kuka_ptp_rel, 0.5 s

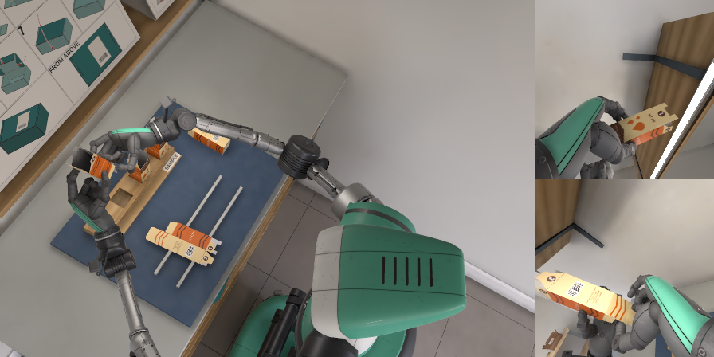R joints 80 31 -49 67 113 -42 46, 695 -40 1162, -6 100 -6, 99 6 -13, 30, tips 16 15 107, 16 78 107, 6 43 74, -10 40 66, -22 39 59. L joints 112 25 -120 76 -64 -50 -66, 694 4 1217, 12 -73 67, -99 -9 7, 37, tips 15 -22 124, 23 -74 125, 6 -74 125, -10 -42 56, -22 -42 51. Torso joints 221. Base. Camera 274 420 2336, 6 -47 -88, -90 -41 16

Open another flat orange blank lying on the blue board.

R: PTP_REL {A1 -0.86, A2 2.31, A3 3.60, A4 -2.26, A5 2.45, A6 -4.83, A7 -3.89}
R: GRIP(30.4)
L: GRIP(22.1)
